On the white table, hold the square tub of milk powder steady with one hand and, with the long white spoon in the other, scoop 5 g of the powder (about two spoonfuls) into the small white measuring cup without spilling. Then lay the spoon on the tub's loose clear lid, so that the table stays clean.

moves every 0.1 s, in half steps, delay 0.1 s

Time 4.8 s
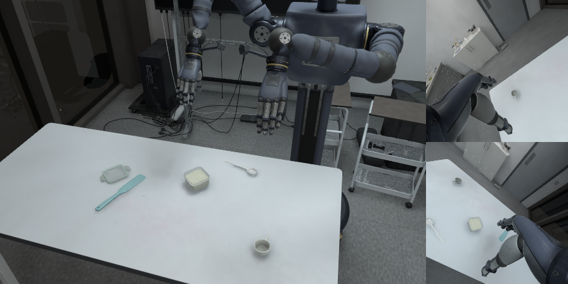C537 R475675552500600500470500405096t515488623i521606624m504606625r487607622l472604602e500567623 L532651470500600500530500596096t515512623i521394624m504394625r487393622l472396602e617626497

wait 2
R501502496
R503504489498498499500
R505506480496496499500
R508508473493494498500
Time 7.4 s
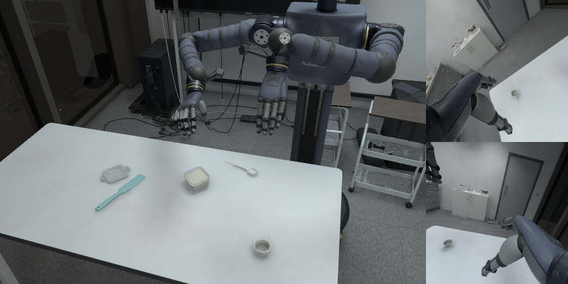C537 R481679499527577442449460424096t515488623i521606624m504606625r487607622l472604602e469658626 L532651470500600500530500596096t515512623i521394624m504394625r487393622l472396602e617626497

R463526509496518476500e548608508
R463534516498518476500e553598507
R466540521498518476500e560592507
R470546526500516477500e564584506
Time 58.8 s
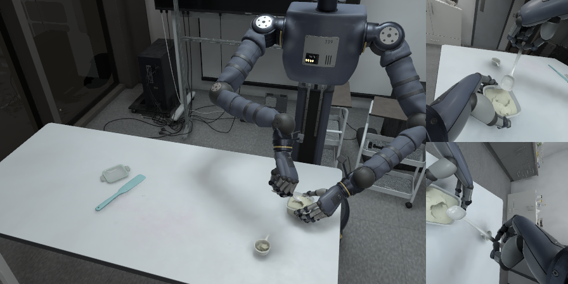C537 R541713457451585481553512416000t518536607i519554608m506543569r490541561l479540555e501672547 L568741471426557536544500590081t516502625i521404626m504408625r488410621l473411609e678692518

hold
hold
R507500502496500507500
R517498508490498519500
R529498515481498532500
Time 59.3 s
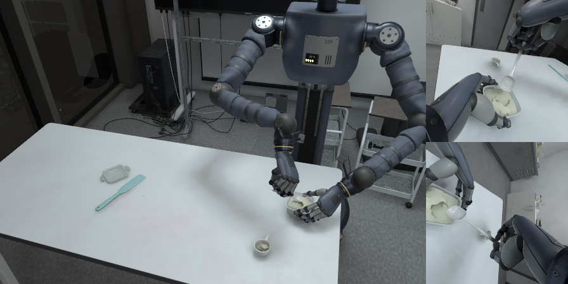C537 R543713457446581478553512416000t518536607i519554608m506543569r490541561l479540555e501672546 L568741471426557536544500590081t516502625i521404626m504408625r488410621l473411609e678692518

R534498518475498539500
R533502516476498537500
R526506512483498529500
R517514508492500517500
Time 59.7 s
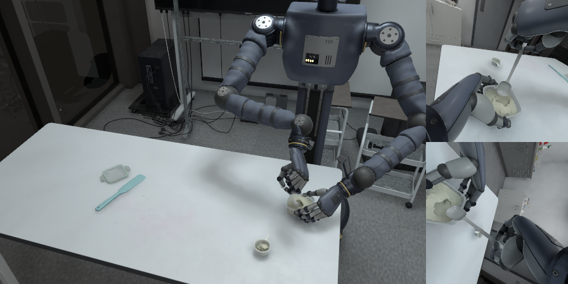C537 R548713460428560465551512415000t518536607i519554608m506543569r490541561l479540555e507676545 L568741471426557536544500590081t516502625i521404626m504408625r488410621l473411609e678692518

R507520504
R502520501500500500500
R502520501501498496500
R498518500504500491500
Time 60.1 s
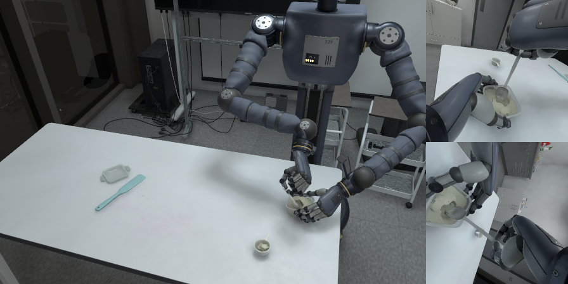C537 R550717461427559465551512415000t518536607i519554608m506543569r490541561l479540555e508678546 L568741471426557536544500590081t516502625i521404626m504408625r488410621l473411609e678692518

R494516500507500488500
R493514498507500486500
R493512496507500486500
R493512496509500485500
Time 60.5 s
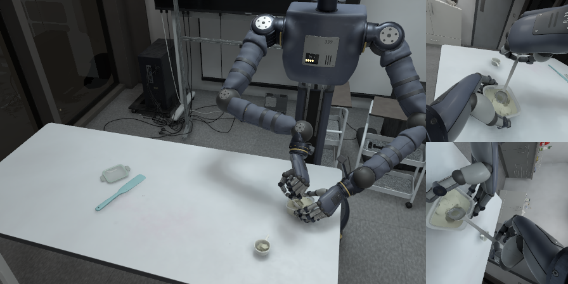C537 R548720460433568468552511415000t518536607i519554608m506543569r490541561l479540555e507678547 L568741471426557536544500590081t516502625i521404626m504408625r488410621l473411609e678692518

R491510496509500485500
R491510496508500483500
R491512496508500483500
R490512494508500483500
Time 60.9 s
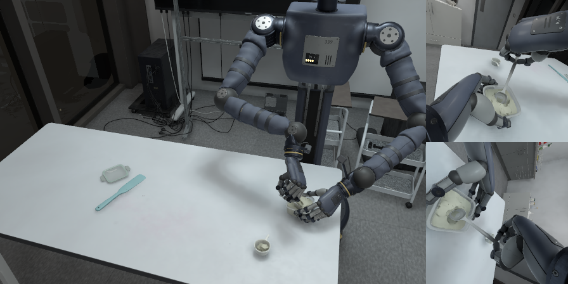C537 R547723460442577473553511416000t518536607i519554608m506543569r490541561l479540555e505678548 L568741471426557536544500590081t516502625i521404626m504408625r488410621l473411609e678692518

R490510494508500483500
R490510494506500484500
R491510496506500484500
R491510496509500485500e490492501
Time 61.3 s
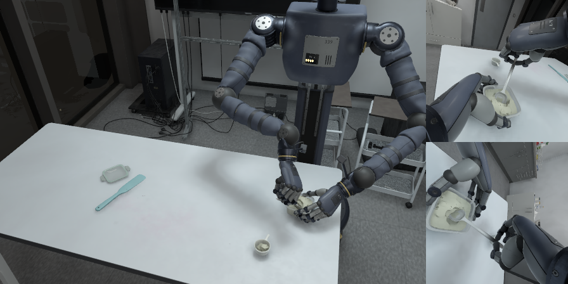C537 R545726459452585477554509417000t518536607i519554608m506543569r490541561l479540555e503678549 L568741471426557536544500590081t516502625i521404626m504408625r488410621l473411609e678692518

R491506496508500483500
R490498494510500481500
R490496494511500479500
R488504493515500471500
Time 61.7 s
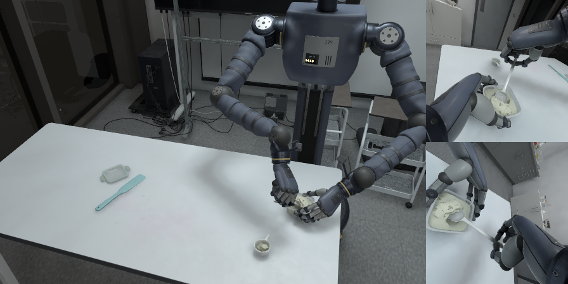C537 R544726458464592484556508417000t518536607i519554608m506543569r490541561l479540555e501676549 L568741471426557536544500590081t516502625i521404626m504408625r488410621l473411609e678692518

R486518493520500464500
R484526494521500460500
R486530493522500457500
R489532497520500458500
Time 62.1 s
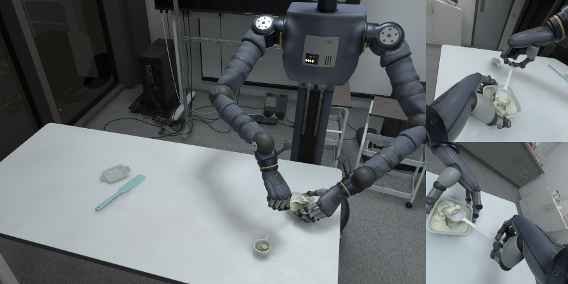C537 R542732457491600499557504418000t518536607i519554608m506543569r490541561l479540555e501676549 L568741471426557536544500590081t516502625i521404626m504408625r488410621l473411609e678692518

R494532501520500458500
R495534503521500460500
R497532503520500464500
R499526504515500471500
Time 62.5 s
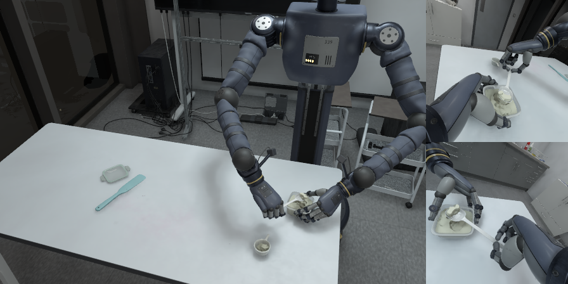C537 R541739458520597514558500418000t518536607i519554608m506543569r490541561l479540555e508678546 L568741471426557536544500590081t516502625i521404626m504408625r488410621l473411609e678692518

R501518504510500481500
R500508502504500491500
R500502500
hold
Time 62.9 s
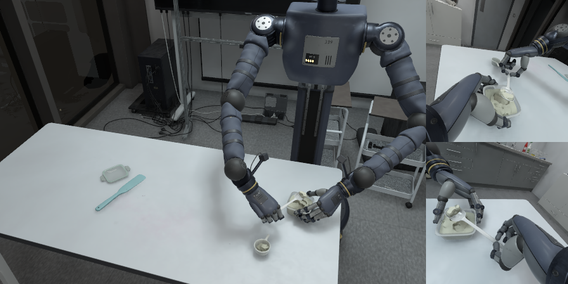C537 R542741458529594518558498418000t518536607i519554608m506543569r490541561l479540555e511678544 L568741471426557536544500590081t516502625i521404626m504408625r488410621l473411609e678692518

hold
hold
hold
R494498500502506500500
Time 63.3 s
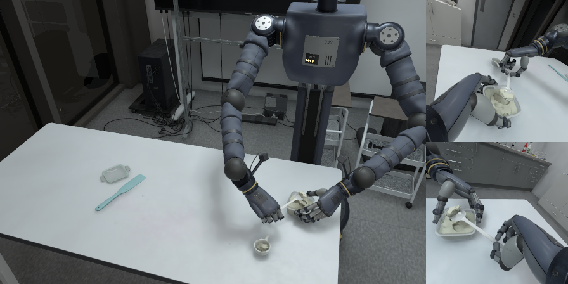C537 R542741458529594518558498418000t518536607i519554608m506543569r490541561l479540555e511678544 L568741471426557536544500590081t516502625i521404626m504408625r488410621l473411609e678692518

R485496500502512501500
R473496501502518501500
R465494501504526501500
R454492499504536501500
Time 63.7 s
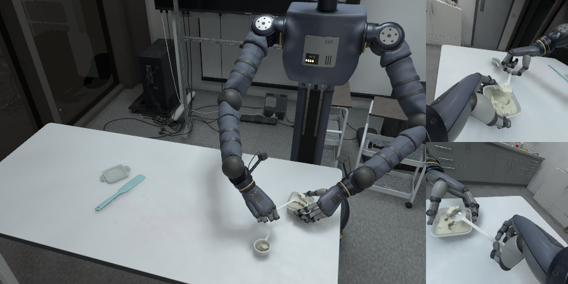C537 R537740458530594516546501411000t518536607i519554608m506543569r490541561l479540555e507679548 L568741471426557536544500590081t516502625i521404626m504408625r488410621l473411609e678692518

R450492496502542501500
R448496497502544500500
R450498498500546500500e461500535
R454500497500546500500
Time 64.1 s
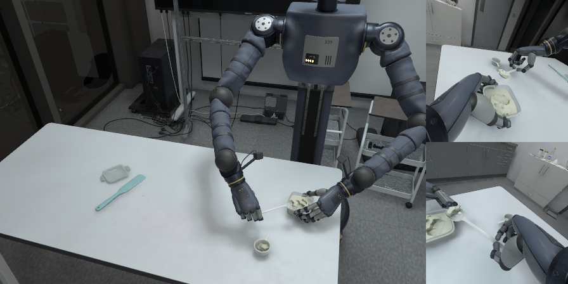C537 R526739457534594507515502401000t518536607i519554608m506543569r490541561l479540555e498680555 L568741471426557536544500590081t516502625i521404626m504408625r488410621l473411609e678692518

R458502498500546500500
R462504497500546500500
R466504496500544502500
R472506497501536504500
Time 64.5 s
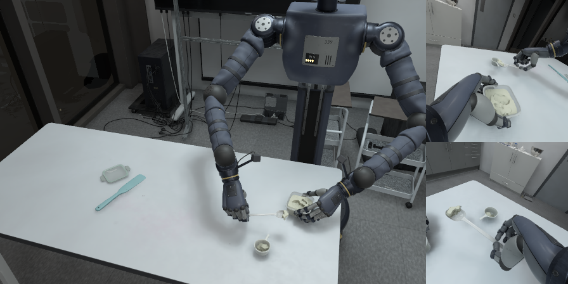C537 R517739456534594496482502402000t518536607i519554608m506543569r490541561l479540555e494681560 L568741471426557536544500590081t516502625i521404626m504408625r488410621l473411609e678692518

R481504497501530504500
R487502499500522502500
R494500500500514502500
R496500499
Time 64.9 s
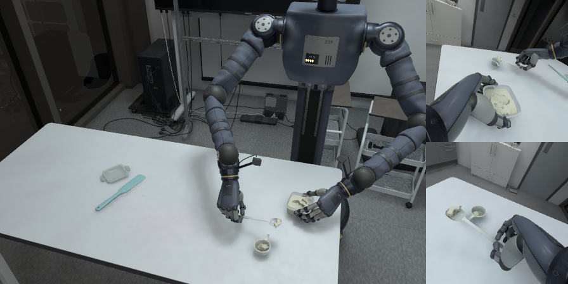C537 R514740456531595491466502406000t518536607i519554608m506543569r490541561l479540555e494682562 L568741471426557536544500590081t516502625i521404626m504408625r488410621l473411609e678692518

hold
hold
hold
hold
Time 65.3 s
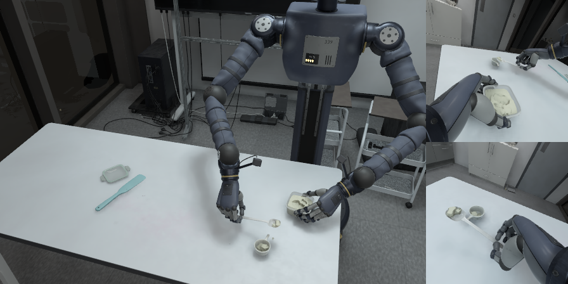C537 R514740455531595491465502406000t518536607i519554608m506543569r490541561l479540555e494682561 L568741471426557536544500590081t516502625i521404626m504408625r488410621l473411609e678692518

hold
hold
hold
hold
R493504496500502500500
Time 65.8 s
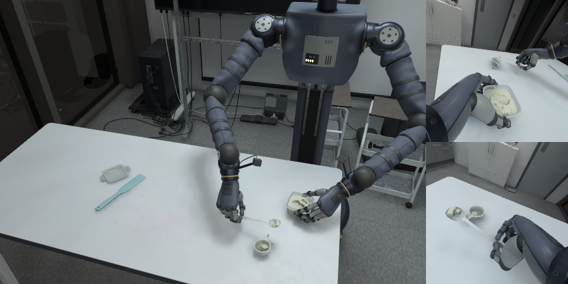C537 R514740455531595491465502406000t518536607i519554608m506543569r490541561l479540555e494682561 L568741471426557536544500590081t516502625i521404626m504408625r488410621l473411609e678692518

R485508489499504502500
R476510479497508503500
R466512472497510503500
R463514468495512503500
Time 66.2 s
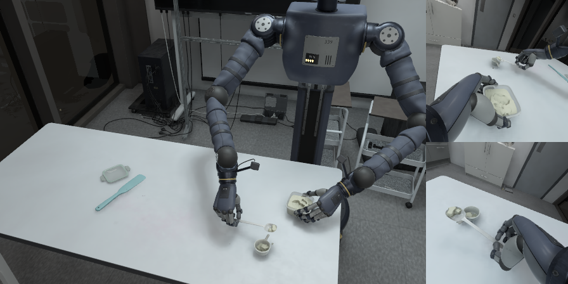C537 R509742451529595488461500408000t518536607i519554608m506543569r490541561l479540555e497682558 L568741471426557536544500590081t516502625i521404626m504408625r488410621l473411609e678692518

R465512468495510503500
R470504473498504509500
R477492475500496516500
R488482478504490522500
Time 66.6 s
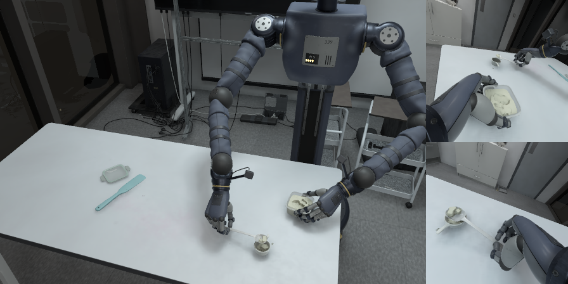C537 R502743445522596485458496409000t518536607i519554608m506543569r490541561l479540555e501680552 L568741471426557536544500590081t516502625i521404626m504408625r488410621l473411609e678692518

R493476481504486524500
R496472483504484526500
R494472485506484525500
R494472485506484525500
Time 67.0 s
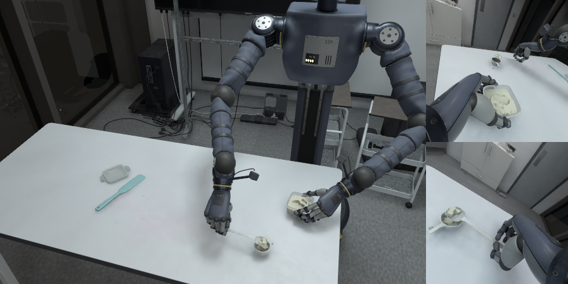C537 R500738441505599491470493405000t518536607i519554608m506543569r490541561l479540555e502675547 L568741471426557536544500590081t516502625i521404626m504408625r488410621l473411609e678692518

R496474483504484526500
R497472482504484526500
R496474483506484525500
R496474483506484525500
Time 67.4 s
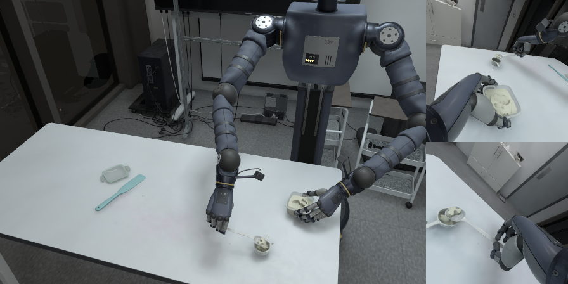C537 R498732438487599494483492402000t518536607i519554608m506543569r490541561l479540555e504670543 L568741471426557536544500590081t516502625i521404626m504408625r488410621l473411609e678692518

R498474484504484526500
R500474485503484526500
R506474484503484526500e507480488
R513476484501482527500e505482488
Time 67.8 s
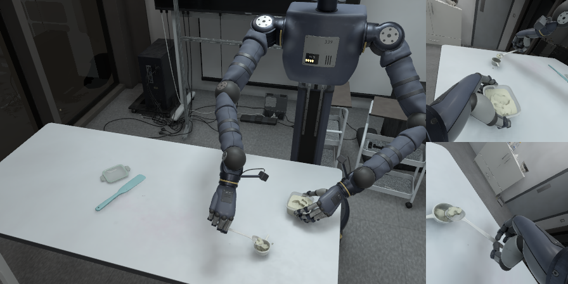C537 R498727434469595494496493400000t518536607i519554608m506543569r490541561l479540555e507666539 L568741471426557536544500590081t516502625i521404626m504408625r488410621l473411609e678692518

R514476484499482527500
R514478484497482530500
R514478484497484530500
R517478485499484527500
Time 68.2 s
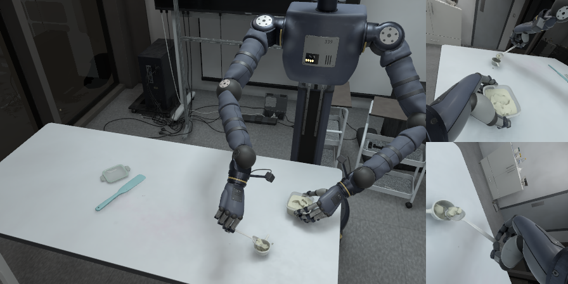C537 R500721430451586488511492401000t518536607i519554608m506543569r490541561l479540555e508664537 L568741471426557536544500590081t516502625i521404626m504408625r488410621l473411609e678692518

R515480486498484525500
R510484489499486521500
R507490494500492515500
R503494497498496507500
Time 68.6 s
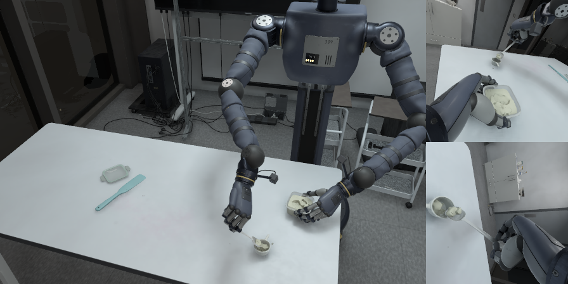C537 R502718428439577482522494403000t518536607i519554608m506543569r490541561l479540555e509663536 L568741471426557536544500590081t516502625i521404626m504408625r488410621l473411609e678692518

R501498498499498502500
hold
hold
hold
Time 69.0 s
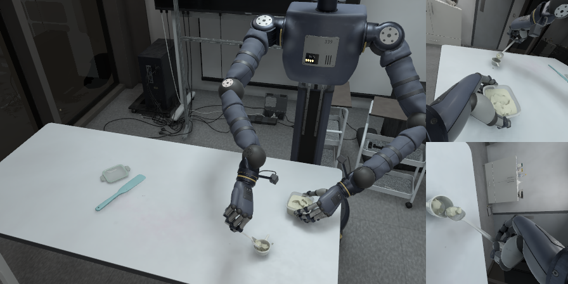C537 R502717427439577481523494403000t518536607i519554608m506543569r490541561l479540555e509663536 L568741471426557536544500590081t516502625i521404626m504408625r488410621l473411609e678692518

hold
hold
R506498499501498504500
R512494497501494510500
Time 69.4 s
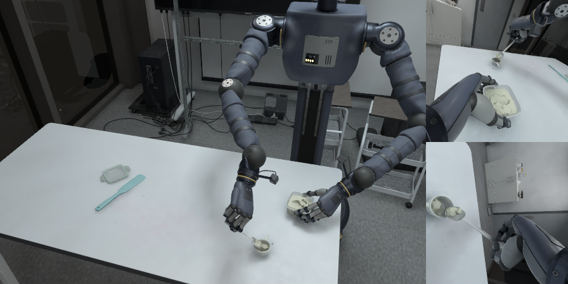C537 R503717427438576481523494403000t518536607i519554608m506543569r490541561l479540555e510663536 L568741471426557536544500590081t516502625i521404626m504408625r488410621l473411609e678692518

R519492495498488517500
R525490494497484521500
R527490493498482525500
R529488491498482525500
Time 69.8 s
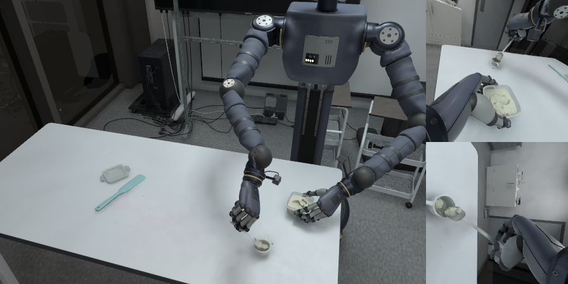C537 R507715426430566473534497406000t518536607i519554608m506543569r490541561l479540555e510663536 L568741471426557536544500590081t516502625i521404626m504408625r488410621l473411609e678692518

R529488491498482525500
R529488491498482525500
R527488493498482525500
R527488493498482525500
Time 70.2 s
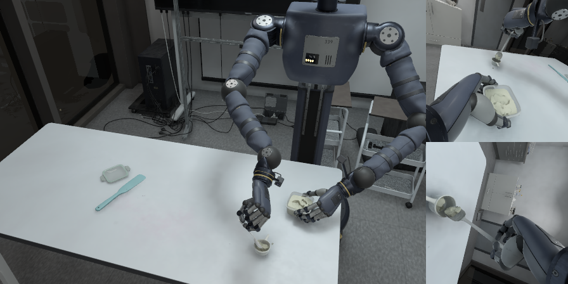C537 R513712423423551462546504411000t518536607i519554608m506543569r490541561l479540555e512663535 L568741471426557536544500590081t516502625i521404626m504408625r488410621l473411609e678692518

R530492495498482525500e505496495
R532496496498484525500e507494494
R531498498498484525500
R531500500498484525500
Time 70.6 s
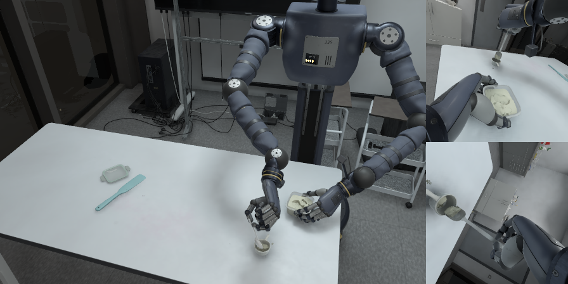C537 R520710422420535451556512418000t518536607i519554608m506543569r490541561l479540555e513663534 L568741471426557536544500590081t516502625i521404626m504408625r488410621l473411609e678692518

R532500502500482523500
R532502502500482523500
R529500501498484523500
R531502500498484523500
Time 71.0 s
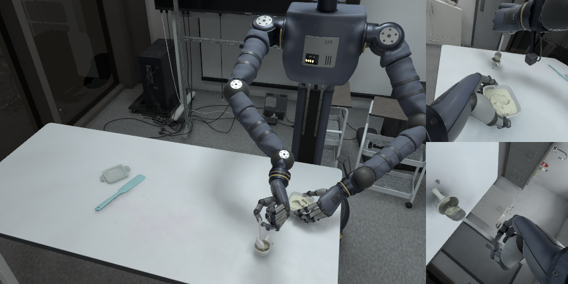C537 R526709422422521441563522425000t518536607i519554608m506543569r490541561l479540555e514663534 L568741471426557536544500590081t516502625i521404626m504408625r488410621l473411609e678692518

R532502502498482523500
R530502505496482524500
R526502512493482522500
R523504519491480521500
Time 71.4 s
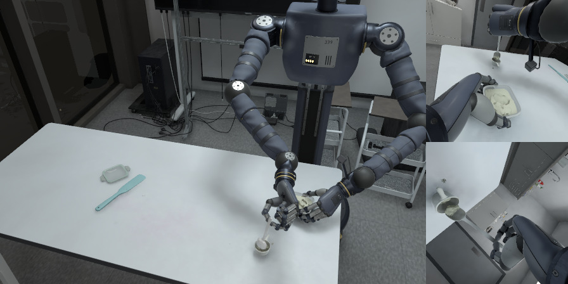C537 R534709423429504429568532434000t518536607i519554608m506543569r490541561l479540555e514664534 L568741471426557536544500590081t516502625i521404626m504408625r488410621l473411609e678692518

R519508524488478519500
R517508525486476518500
R519506524486476516500
R519506524486478518500e481506515
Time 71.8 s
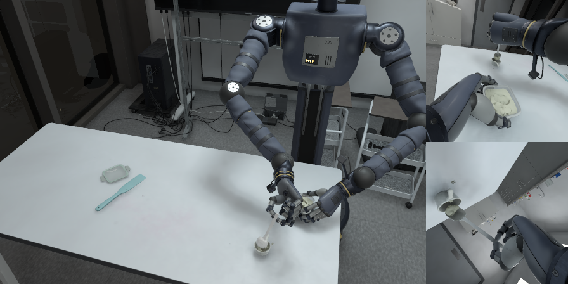C537 R538710427441490420574535442000t518536607i519554608m506543569r490541561l479540555e509667538 L568741471426557536544500590081t516502625i521404626m504408625r488410621l473411609e678692518

R519508524486478518500e485504512
R516506523486478516500
R513506519489482513500
R507502513494488510500
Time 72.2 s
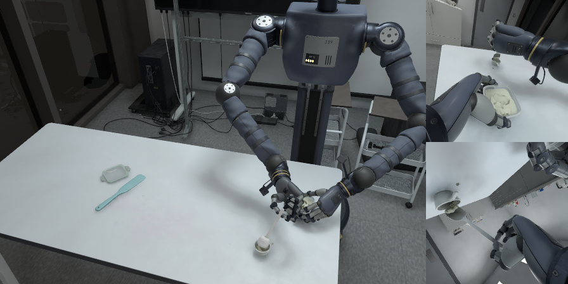C537 R542711432456475413578538450000t518536607i519554608m506543569r490541561l479540555e506668541 L568741471426557536544500590081t516502625i521404626m504408625r488410621l473411609e678692518

R500496500500500500500
R491490488506512490500
R481484476513524480500
R471480468520532472500
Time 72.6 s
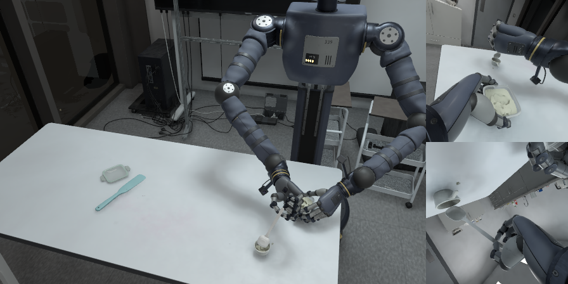C537 R540709430449482416576536446000t518536607i519554608m506543569r490541561l479540555e507668540 L568741471426557536544500590081t516502625i521404626m504408625r488410621l473411609e678692518

R468476465523538467500
R464476466522540465500
R462482473522538464500
R453490485521538460500e514472482
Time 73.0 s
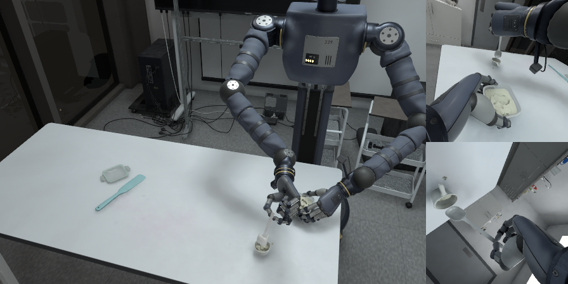C537 R531706424426510433567528431000t518536607i519554608m506543569r490541561l479540555e512663535 L568741471426557536544500590081t516502625i521404626m504408625r488410621l473411609e678692518

R446498497517536454500
R440504507515536453500
R433510513515536453500
R433508513512536451500
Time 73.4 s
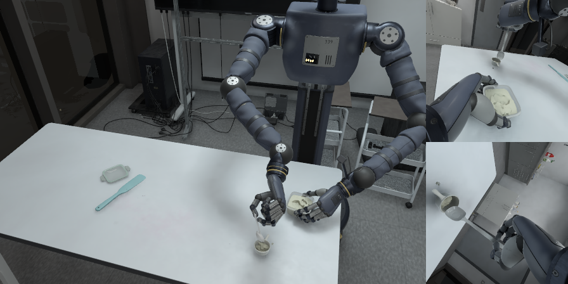C537 R518708425421544457554517417000t518536607i519554608m506543569r490541561l479540555e510660535 L568741471426557536544500590081t516502625i521404626m504408625r488410621l473411609e678692518

R433508513512536451500t499503499i501495497
R433508513515536453500
R431508512515536453500
R435508512511534456500
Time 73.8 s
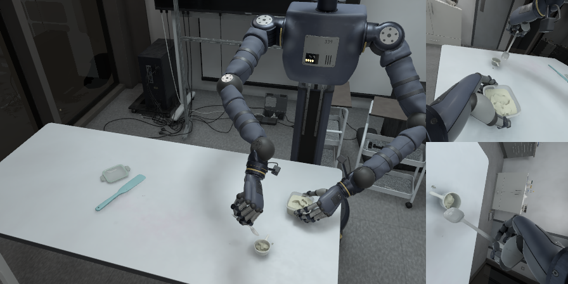C537 R504711429434573484534510406000t517535607i519553608m506543569r490541561l479540555e508658535 L568741471426557536544500590081t516502625i521404626m504408625r488410621l473411609e678692518

R449508511510526466500t500505497i501495496m500500499
R465506507507518478500
R484502502503510487500t500506497i501494496m500501498r500500499l500500499
hold
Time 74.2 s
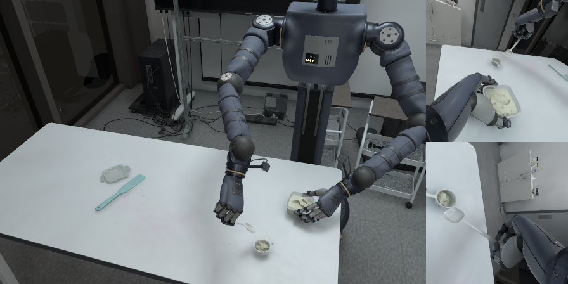C537 R496713431448585497522509403000t518535607i519553608m506544568r490541561l479540555e509657534 L568741471426557536544500590081t516502625i521404626m504408625r488410621l473411609e678692518

Rt500508496i501492495m500500498r499501498l500501498
hold
R499500502 Lt500492501i500504501m500503500r500501500
R488494511500504498500t501510495i502491494m500501498r500501498l500500499 Lt500497500i500501500m500501500l500499500
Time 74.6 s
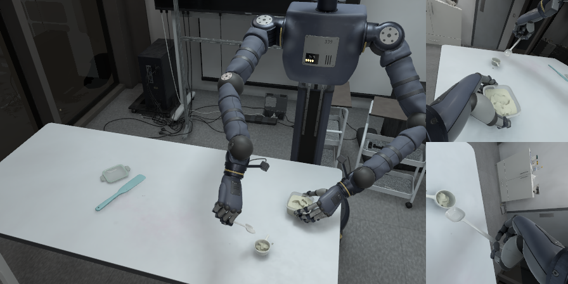C537 R497713431448585496522509403000t518535607i519553608m506544566r490542559l478541553e509657534 L568741471426557536544500590081t516502625i521404626m504408625r488410621l473411609e678692518

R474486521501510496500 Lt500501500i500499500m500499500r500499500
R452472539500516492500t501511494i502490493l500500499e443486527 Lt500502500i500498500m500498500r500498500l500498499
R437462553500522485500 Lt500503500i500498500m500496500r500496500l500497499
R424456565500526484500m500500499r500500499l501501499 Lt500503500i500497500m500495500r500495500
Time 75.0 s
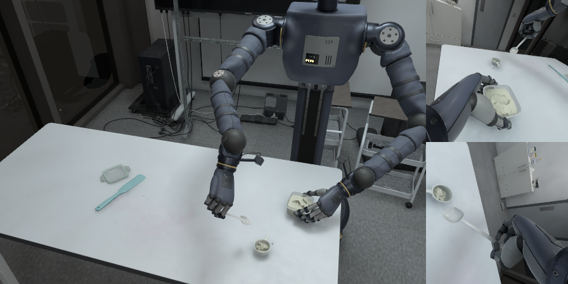C537 R488708439453588502511508401000t518536607i520553608m506545564r490543557l478541552e498655540 L568741471426557536544500590087t516506625i521402626m504406626r488408621l473409608e678692518

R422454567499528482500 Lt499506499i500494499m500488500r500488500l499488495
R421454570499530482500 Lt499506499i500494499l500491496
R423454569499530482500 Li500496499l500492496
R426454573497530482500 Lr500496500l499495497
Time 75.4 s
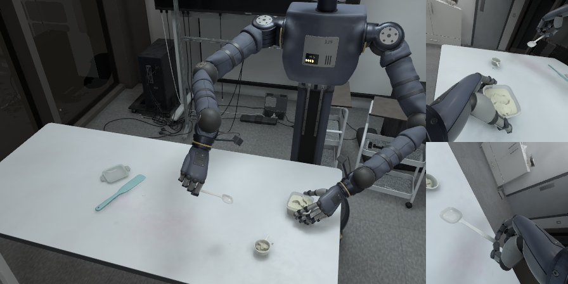C537 R471698454466594510491507401000t518536607i520553608m506545564r490543557l479542551e483652553 L568741471426557536544500590096t515512623i521395624m504394626r487396622l473399604e678692518

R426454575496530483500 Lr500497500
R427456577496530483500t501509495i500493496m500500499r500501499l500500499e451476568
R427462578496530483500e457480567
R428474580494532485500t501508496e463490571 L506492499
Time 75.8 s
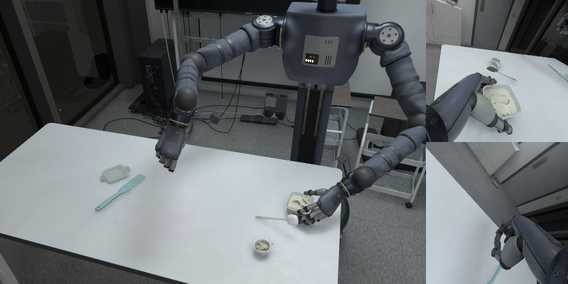C537 R456689470481598512470506405000t518540605i521550606m506545563r490543556l478542551e473648568 L568741471426557536544500590096t515513623i521395624m504394626r487393622l472399604e678692518

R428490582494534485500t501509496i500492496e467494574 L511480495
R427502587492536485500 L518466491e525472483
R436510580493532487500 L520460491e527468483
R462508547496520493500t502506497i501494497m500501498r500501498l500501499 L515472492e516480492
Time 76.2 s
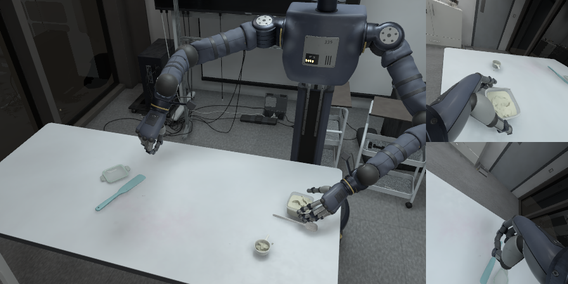C537 R441689488494599509447505415000t517540605i520550607m506545563r490543556l478542551e466647584 L572734469426557536544500590096t515513623i521395624m504394626r487393622l472399604e683687516

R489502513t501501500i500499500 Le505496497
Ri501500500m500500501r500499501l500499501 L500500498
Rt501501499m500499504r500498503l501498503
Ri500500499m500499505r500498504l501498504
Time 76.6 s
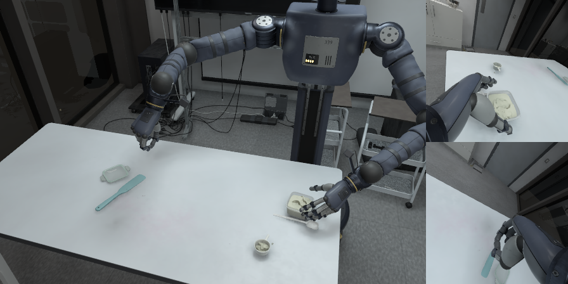C537 R440689490496599509445505417000t517539606i520551607m506545563r490543556l478541551e466647585 L572733469426557536544500590096t515513623i521395624m504394626r487393622l472399604e683687515

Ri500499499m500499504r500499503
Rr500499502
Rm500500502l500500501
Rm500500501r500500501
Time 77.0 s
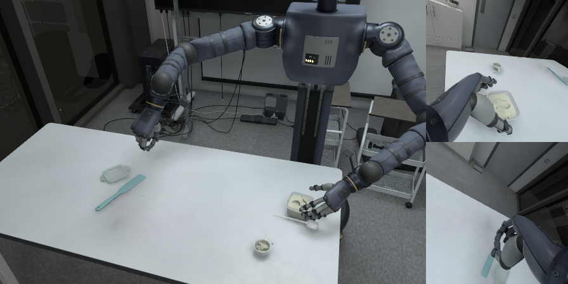C537 R440689490496599509445505417000t517539606i520551607m506544567r490541559l478540554e466647585 L572733469426557536544500590096t515513623i521395624m504394626r487393622l472398604e683687515

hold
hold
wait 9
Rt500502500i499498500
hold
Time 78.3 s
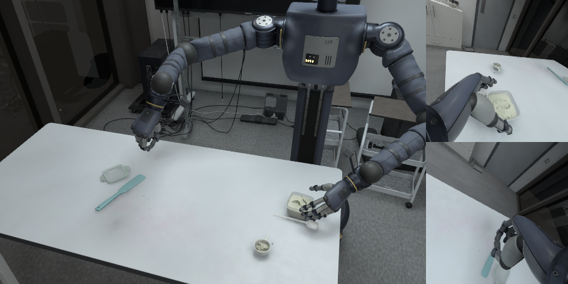C537 R440689490496599509445505417000t517539606i520551607m506544568r490541560l478540554e466647585 L572733469426557536544500590096t515513623i521395624m504394626r487393622l472398603e683687515

Ri500498499
hold
hold
hold
hold
hold
hold
hold
hold
hold
hold
hold
hold
Ri500499499
hold
Rt501502499
hold
hold
hold
hold
hold
hold
hold
hold
hold
hold
hold
hold
hold
hold
Rt500501499
hold
hold
hold
hold
hold
hold
hold
Rt501502499
hold
hold
hold
hold
hold
hold
hold
hold
hold
hold
hold
Rt500503499i500498499
hold
hold
Rt501501499
hold
hold
hold
Rt500502499
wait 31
Ri500499499
Ri500499500
hold
hold
hold
hold
hold
hold
hold
Rt501498504i499505507m500500503r500499502
Rt499483515i496523517m499500523r500495513l502497507
Rt499464519i497541518m498525550r498508544l503498529
